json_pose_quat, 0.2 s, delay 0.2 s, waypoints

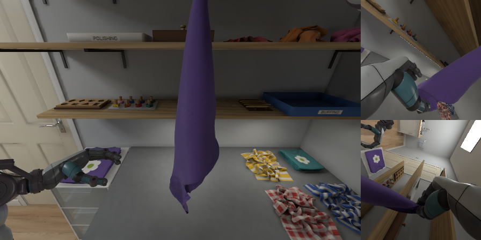R 606 -36 1689, 95 -1 -31, 1 100 1, 0, tips 21 49 153, 31 64 155, 7 62 154. L 532 237 1177, -2 -96 -26, -100 2 0, 80, tips 22 -8 153, 30 -108 154, 6 -108 154. Base. Head 0 26. Camera 175 0 1529, 90 0 -43, 0 -100 0
{"right": {"position": [0.606, -0.036, 1.689], "rotation": [0.587, 0.006, 0.810, -0.001], "gripper": 0.000, "thumb": [0.021, 0.049, 0.153], "index": [0.031, 0.064, 0.155], "middle": [0.007, 0.062, 0.154]}, "left": {"position": [0.532, 0.237, 1.177], "rotation": [0.436, 0.556, -0.567, 0.423], "gripper": 0.080, "thumb": [0.022, -0.008, 0.153], "index": [0.030, -0.108, 0.154], "middle": [0.006, -0.108, 0.154]}, "base": [0.000, 0.000, 0.000], "head": [0.000, 0.449]}

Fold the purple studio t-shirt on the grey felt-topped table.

{"right": {"position": [0.608, -0.038, 1.689], "rotation": [0.584, 0.080, 0.806, -0.054], "thumb": [0.026, 0.087, 0.135], "index": [0.028, 0.036, 0.142], "middle": [0.007, 0.052, 0.148]}, "left": {"gripper": 0.081, "thumb": [0.021, -0.007, 0.153], "index": [0.030, -0.109, 0.155]}, "head": [0.000, 0.445]}
